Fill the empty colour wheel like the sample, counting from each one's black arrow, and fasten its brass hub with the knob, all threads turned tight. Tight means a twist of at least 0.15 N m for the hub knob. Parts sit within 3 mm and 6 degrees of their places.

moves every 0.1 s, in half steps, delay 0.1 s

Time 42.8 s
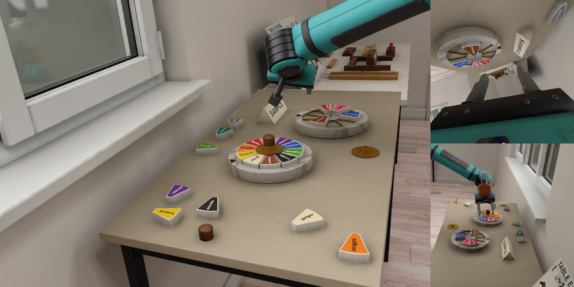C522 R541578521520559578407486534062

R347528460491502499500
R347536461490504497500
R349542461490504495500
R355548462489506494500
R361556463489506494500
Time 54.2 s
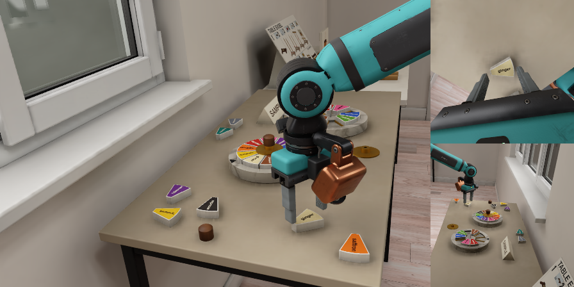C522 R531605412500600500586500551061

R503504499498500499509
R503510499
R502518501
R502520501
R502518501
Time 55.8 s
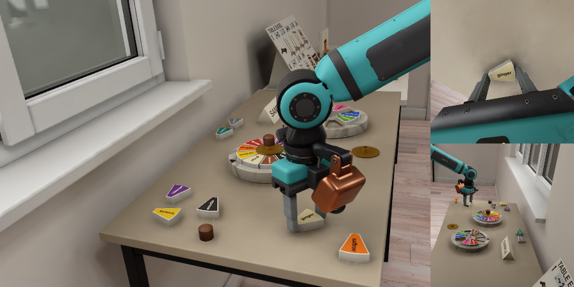C522 R531609412500600500586500551053

R502490501501500503500
R502472501
R504450516500514507490
R508432542500538512500
R514430572499562513500
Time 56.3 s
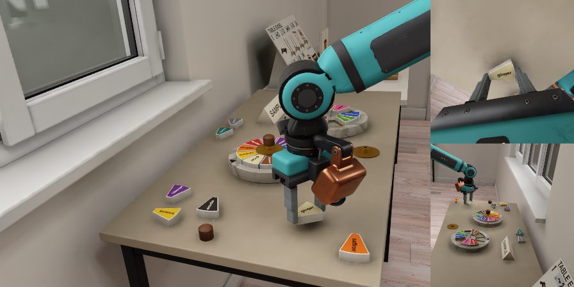C522 R531604413498600500588502547053

R520440595499578511500
R523456605500586506500
R525468609499590504500
R525478609498592504500
R525482609496594502500
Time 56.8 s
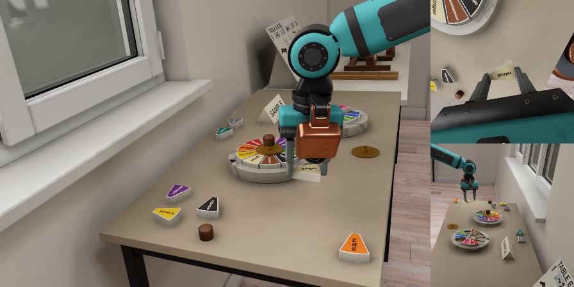C522 R535594433492600502599508490053

R527484609496594503500
R527486609496592501500
R526488609496592502500
R526490610497592502500
R526492611496594501500
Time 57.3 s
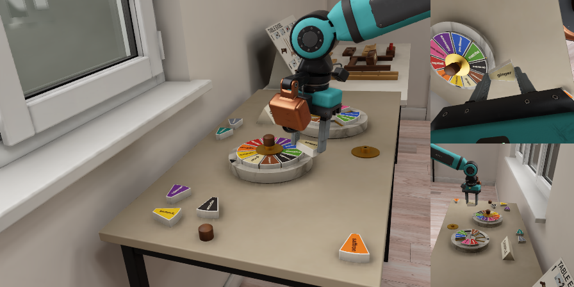C522 R540591457492600503570508429053

R527492610496592502500
R528492613497592501500
R528494612497592501500
R527496612496594501500
R527498613496594501500
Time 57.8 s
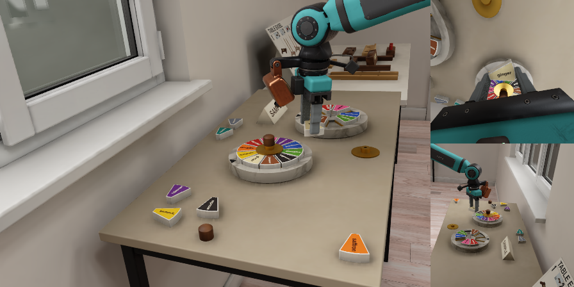C522 R546589480493600504508504400053

R527500614496592500500
R527502615496592501500
R527504615498592501500
R529506614497592499500
R528508614497592499500
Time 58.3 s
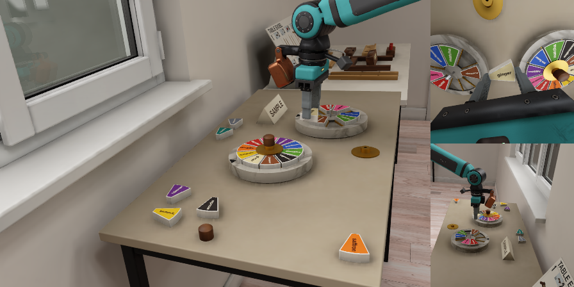C522 R551590505495600504442500418053

R527512614497592500500
R526518607497584500500
R523524592497574498500
R518530568495554497500
R511530541495534496500
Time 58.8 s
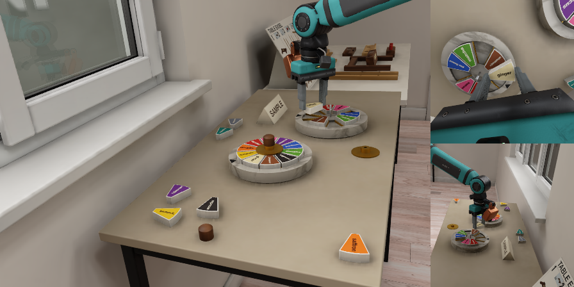C522 R557594528498600502406499467053

R505524516
R503512505
hold
hold
hold
hold
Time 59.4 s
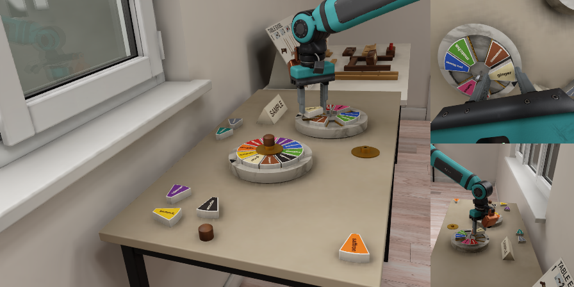C522 R558598532499600501403500477053

R501500496
R501504496500502500500
R501510496
R500514498
R500516498
R500516498
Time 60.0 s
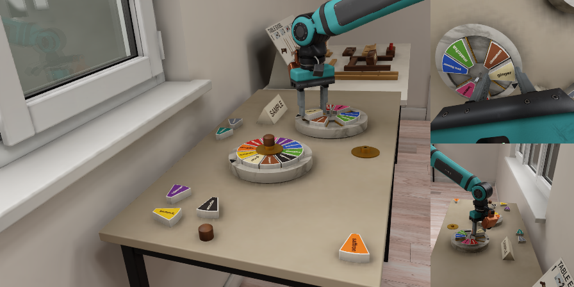C522 R558600532500600501402500478053

R501514496
R500512498
R500508498
R502506498
hold
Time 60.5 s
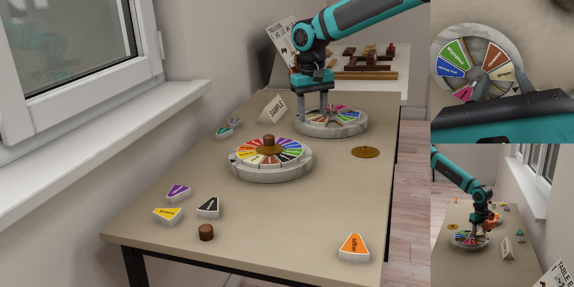C522 R557604531500600500402500478053

hold
R500500498500500500510
R500500498500500500509
hold
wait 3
R502496498
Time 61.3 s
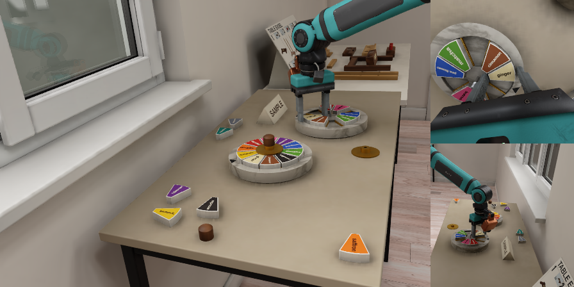C522 R557604532499600500402499478062

R502480498
R497462493504498501500
R477448466515490506500
R451442435526482510500
R429446404539474518500
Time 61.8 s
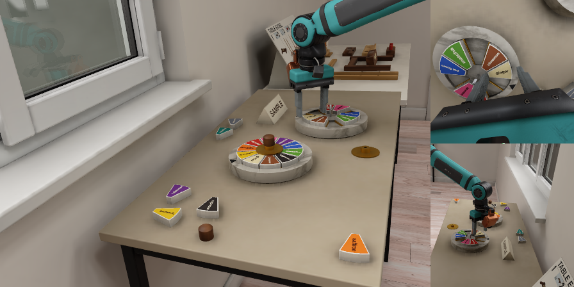C522 R555599529498600505403499475062

R415456389544470523500
R408464380546466527500
R405470377544462530500
R404474375540460533500
R404478372537460533500
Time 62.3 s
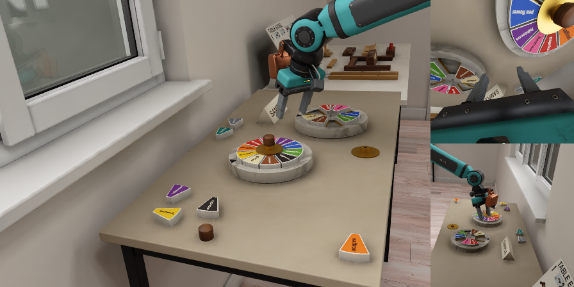C522 R537590505477592533412495452062

R403480370533460531500
R403482366527458528500
R403486364523458523500
R405490365518460519500
R405496364517462514500
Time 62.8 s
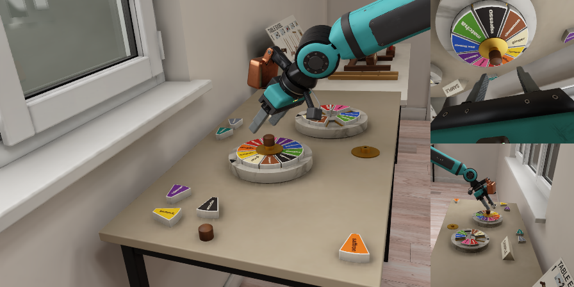C522 R516587478449576540432493427062

R407500363515462511500
R408508364512462509500
R409514363510462508500
R411528367509464506500
R418540374507466505500
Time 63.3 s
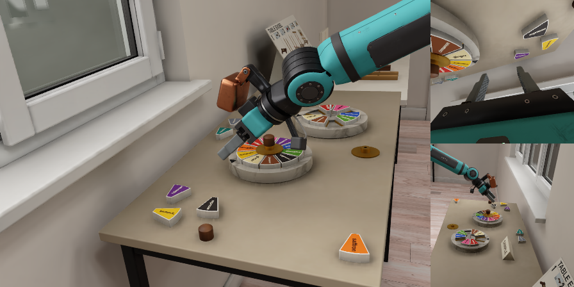C522 R496588449434568532455497411062

R437560400505472502500
R458570431502480499500
R478564463499488496500
R490548484499494496500
R498526494499498496500
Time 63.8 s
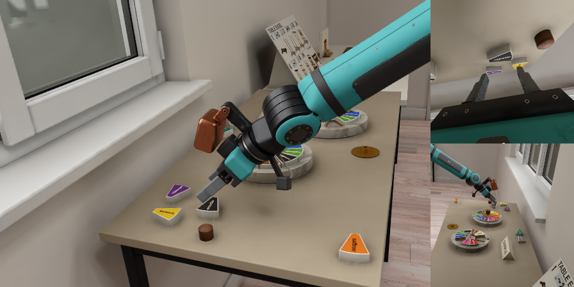C522 R485600432429567523470500405062

hold
R502502499
hold
hold
hold
R503504501500500500509
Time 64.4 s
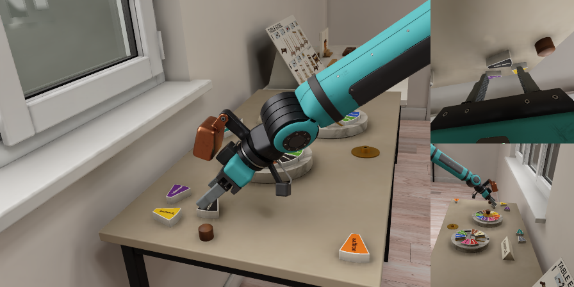C522 R485603432430568522470500405062

R503512501
R503518501
R503520501
R503518501
R502512499
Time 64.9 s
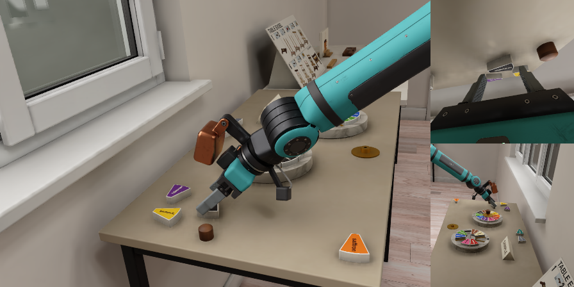C522 R485605432430568522470500405071

R502506499
hold
hold
hold
R502498499498500501475
